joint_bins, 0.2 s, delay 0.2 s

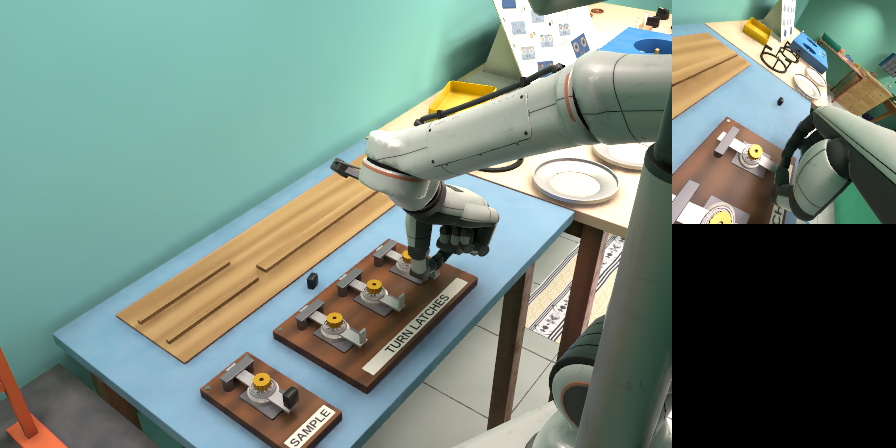R joints -21 -14 138 -63 75 91, 422 -4 48, 0 0 -100, 36 -93 0, 5, tips 25 47 154, 26 83 156, 9 64 89, -15 61 79, -31 59 72. Torso joints 359. Base. Camera -288 490 736, 75 -34 -57, -44 -90 -4

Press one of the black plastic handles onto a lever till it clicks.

128 129 128 128 127 130 0 128 128 128 128 128 128 128 128 128 128 128 128 128 128 128 128 128 128 128
